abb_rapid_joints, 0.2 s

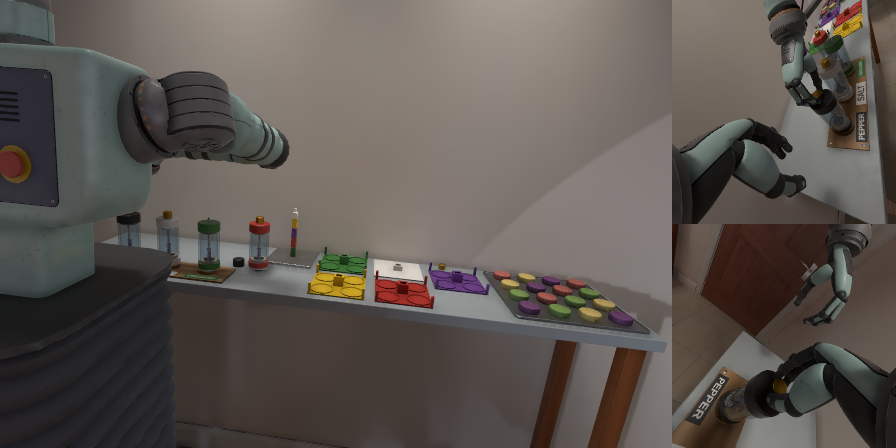R joints 78 26 -73 102 85 -64 34, 380 115 1005, 0 -1 -100, 23 97 -1, 14, tips 13 25 104, 20 53 105, 5 52 105. L joints 101 100 -114 136 86 -34 30, 369 262 1046, 0 0 -100, -77 64 0, 33, tips 13 -17 104, 20 -62 105, 6 -62 105. Torso joints 320. Base. Camera -521 -509 1244, 97 9 -24, 11 -99 8
T_ROB_R: MoveAbsJ [78.2,25.6,-73.3,101.8,85.0,-63.6,34.3], vmax, fine, tool0;
T_ROB_R: g_MoveTo 14.4;
T_ROB_R: Set_thumb [12.6,25.5,104.3];
T_ROB_R: Set_index [20.3,52.6,105.2];
T_ROB_R: Set_middle [5.5,52.4,105.4];
T_ROB_L: MoveAbsJ [101.2,100.2,-113.5,135.7,85.6,-33.9,29.7], vmax, fine, tool0;
T_ROB_L: g_MoveTo 32.5;
T_ROB_L: Set_thumb [13.1,-16.7,104.5];
T_ROB_L: Set_index [20.0,-61.8,105.5];
T_ROB_L: Set_middle [5.8,-61.9,105.0];
Set_torso [320.1];
Set_base [0.0,0.0,0.0];

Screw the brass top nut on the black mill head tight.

T_ROB_R: MoveAbsJ [80.0,23.5,-75.7,107.2,71.4,-76.6,74.8], vmax, fine, tool0;
T_ROB_R: g_MoveTo 0.0;
T_ROB_R: Set_thumb [14.3,37.9,100.8];
T_ROB_R: Set_index [19.2,46.6,103.3];
T_ROB_R: Set_middle [5.2,45.7,102.7];
T_ROB_L: MoveAbsJ [101.5,100.4,-113.5,135.7,86.1,-34.2,29.4], vmax, fine, tool0;
T_ROB_L: g_MoveTo 32.3;
T_ROB_L: Set_thumb [13.2,-16.2,104.5];
T_ROB_L: Set_index [20.3,-61.9,105.5];
T_ROB_L: Set_middle [5.8,-62.5,105.4];
Set_torso [318.7];
Set_base [0.0,-0.2,0.0];
